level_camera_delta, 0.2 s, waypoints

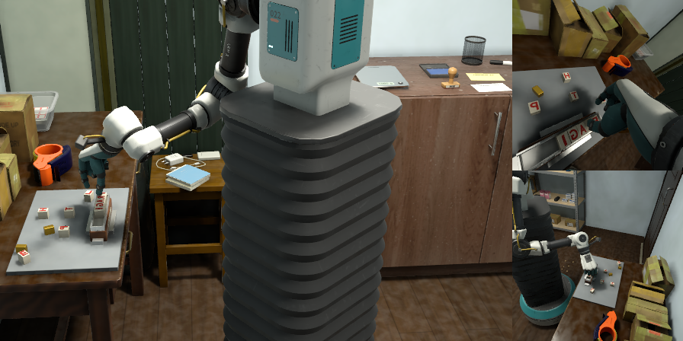R -402 870 1582, -6 100 -6, -72 0 69, 21, tips 15 22 124, 15 72 126, 6 43 74, -10 40 66, -21 39 59. Base. Camera 1712, 1 46 89, 100 -1 0

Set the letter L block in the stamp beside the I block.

R489499525498540503499t500500500i500501500m500500500r500500499l500500500 B500500500
